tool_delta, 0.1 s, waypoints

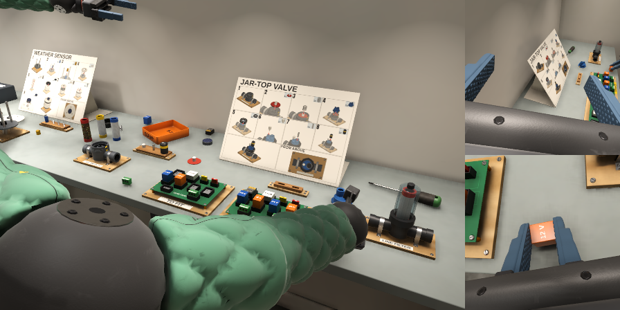R 241 543 660, 19 70 69, 96 0 -26, 27. L -344 95 1236, 98 16 -11, -14 21 -97, 110. Base. Camera 577, 0 44 90, 100 -1 0

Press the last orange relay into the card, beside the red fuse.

R524496478499500500473 L500500500500500500500 B500500500
